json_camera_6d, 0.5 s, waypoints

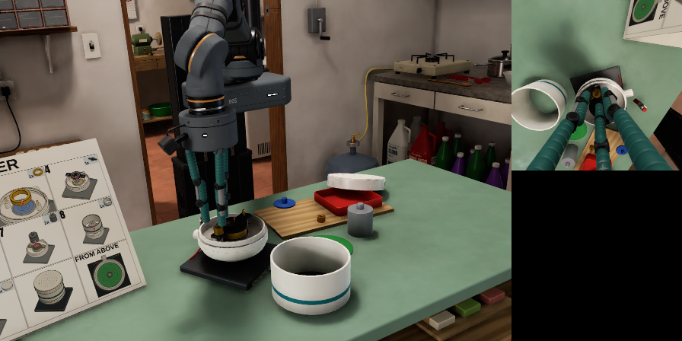R -73 83 901, 6 94 34, -100 4 6, 28. Camera 499, -6 -94 -33
{"arm": {"position": [-0.073, 0.083, 0.901], "rotation": [-0.045, 0.339, -0.940, -0.997, 0.041, 0.062], "gripper": 0.028}}

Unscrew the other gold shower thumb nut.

{"arm": {"position": [-0.072, 0.102, 0.907], "rotation": [-0.233, 0.334, -0.913, -0.971, -0.025, 0.239], "gripper": 0.009}}
